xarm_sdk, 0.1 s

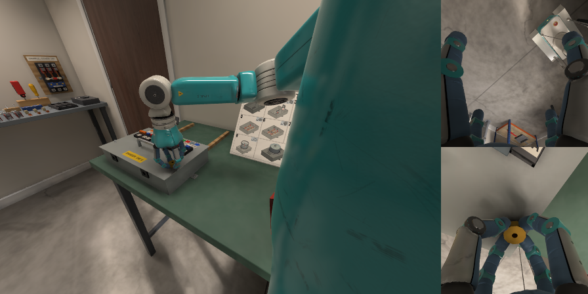R 442 -330 91, 1 -2 -100, -95 30 -2, 19, tips 0 -16 123, 16 0 123, 0 17 122, -16 0 123. L 494 217 448, 0 0 -100, 0 -100 0, 126, tips 0 73 123, 73 0 123, 0 -73 123, -73 0 123. Base. Head -60 30. Camera 122 -78 367, 43 -75 -50, -87 -50 0
right.set_servo_cartesian([441.6, -329.9, 91.4, -178.9, -1.1, -107.3])
right.set_gripper_position(126)
right.move_thumb(0.0, -15.5, 122.6)
right.move_index(16.0, 0.0, 122.9)
right.move_middle(0.0, 16.5, 122.3)
right.move_ring(-15.9, 0.0, 122.7)
left.set_servo_cartesian([493.7, 217.4, 448.3, 180.0, 0.1, 0.0])
left.set_gripper_position(850)
left.move_thumb(0.0, 72.7, 123.1)
left.move_index(72.8, 0.0, 123.1)
left.move_middle(0.0, -72.8, 123.1)
left.move_ring(-72.8, 0.0, 123.1)
base.move(0.0, 0.0, 0.0)
head.move(-60.0, 30.0)

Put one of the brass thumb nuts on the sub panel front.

right.set_servo_cartesian([441.5, -330.3, 92.1, -178.9, -1.1, -136.3])
right.set_gripper_position(28)
right.move_thumb(0.0, -3.2, 116.1)
right.move_index(-2.6, 0.0, 112.7)
right.move_middle(0.0, -1.1, 112.9)
right.move_ring(2.5, 0.0, 112.8)
left.set_servo_cartesian([493.2, 217.5, 448.2, 180.0, 0.0, 0.0])
head.move(-59.9, 29.9)
